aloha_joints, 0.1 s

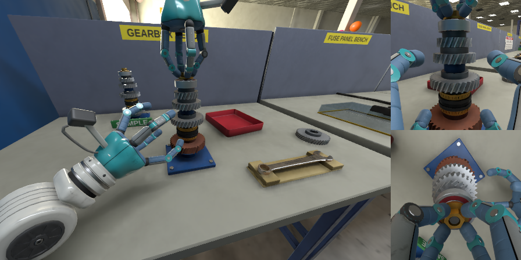R joints 98 53 -79 100 -74 88 162, 454 -162 241, -1 0 -100, 9 100 0, 19, tips 0 -17 123, 17 0 124, 0 15 123, -18 0 123. L joints 29 20 -59 97 -144 -12 -47, 418 -92 137, 41 -88 25, -72 -14 68, 90, tips 0 52 123, 51 0 123, 0 -51 123, -51 0 123. Torso joints 438. Base. Camera 158 -41 259, 79 -40 -46, -45 -89 0
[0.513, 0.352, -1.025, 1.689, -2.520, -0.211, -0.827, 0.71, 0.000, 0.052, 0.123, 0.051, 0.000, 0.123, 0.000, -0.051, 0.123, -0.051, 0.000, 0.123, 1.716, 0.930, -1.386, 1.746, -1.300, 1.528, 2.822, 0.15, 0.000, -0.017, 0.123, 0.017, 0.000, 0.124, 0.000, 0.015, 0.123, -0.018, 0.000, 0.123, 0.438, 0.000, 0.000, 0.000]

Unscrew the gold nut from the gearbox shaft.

[0.514, 0.352, -1.025, 1.688, -2.520, -0.212, -0.827, 0.71, 0.000, 0.052, 0.123, 0.051, 0.000, 0.123, 0.000, -0.051, 0.123, -0.051, 0.000, 0.123, 1.681, 0.928, -1.340, 1.747, -1.321, 1.554, 2.338, 0.01, 0.000, -0.004, 0.117, -0.002, 0.000, 0.114, 0.000, -0.002, 0.114, 0.000, 0.000, 0.114, 0.438, 0.000, 0.000, 0.000]
